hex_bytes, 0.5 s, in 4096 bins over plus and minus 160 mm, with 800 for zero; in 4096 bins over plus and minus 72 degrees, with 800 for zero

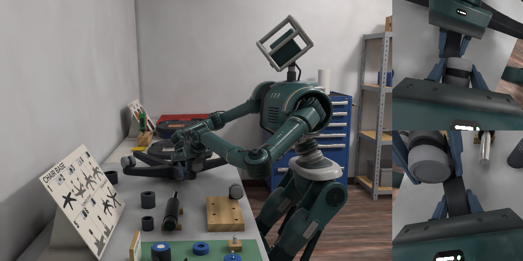R -47 518 1541, 21 73 -66, -95 -1 -31, 42. L -18 462 1513, -14 82 56, 95 -6 31, 56. Base. Camera 1326, -1 20 98, 100 3 0

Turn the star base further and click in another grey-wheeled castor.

7E77F47FD7FC7FC7F85D67D67F08457FD805807529800800800
